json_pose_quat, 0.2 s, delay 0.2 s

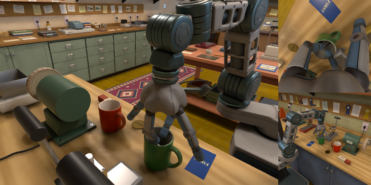R 288 438 959, 0 0 -100, 0 100 0, 11, tips 0 -15 157, 111 0 149, 0 15 157, -111 0 149. Camera 84 744 1269, 60 -66 -45, -73 -68 2
{"arm": {"position": [0.288, 0.438, 0.959], "rotation": [0.000, 0.001, -1.000, 0.000], "gripper": 0.011, "thumb": [0.000, -0.015, 0.157], "index": [0.111, 0.000, 0.149], "middle": [0.000, 0.015, 0.157], "ring": [-0.111, 0.000, 0.149]}}

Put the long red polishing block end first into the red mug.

{"arm": {"position": [0.343, 0.421, 1.006], "rotation": [0.000, -0.005, -1.000, -0.001], "gripper": 0.047, "thumb": [0.000, -0.033, 0.157], "index": [0.122, 0.000, 0.140], "middle": [0.000, 0.033, 0.157], "ring": [-0.123, 0.000, 0.140]}}
